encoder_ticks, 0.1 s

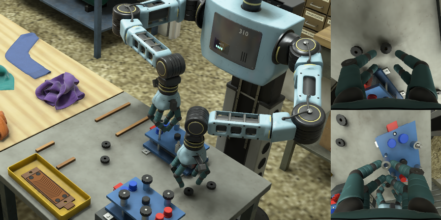R joints 89 17 -91 95 -91 89 97, 439 -1 142, 0 0 -100, -94 35 0, 13, tips 19 -14 130, 19 15 131, -19 6 128, -19 -6 128. L joints 73 40 -85 96 -104 85 26, 484 156 50, 0 0 -100, 87 -50 0, 38, tips 19 27 131, 19 -27 131, -19 -26 131, -19 27 131. Torso joints 744. Base. Camera 1441 819 1125, -63 -52 -58, -68 73 9
3064,2247,1016,3126,1013,3062,3157,13,19,-14,130,19,15,131,-19,6,128,-19,-6,128,2874,2502,1077,3140,861,3012,2348,38,19,27,131,19,-27,131,-19,-26,131,-19,27,131,744,0,0,2048

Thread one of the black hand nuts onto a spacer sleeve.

3061,2247,1014,3125,1010,3059,3156,0,19,-5,127,19,-1,124,-19,-2,124,-19,1,124,2871,2500,1076,3138,859,3009,2348,38,19,27,131,19,-27,131,-19,-26,131,-19,27,131,744,0,0,2048
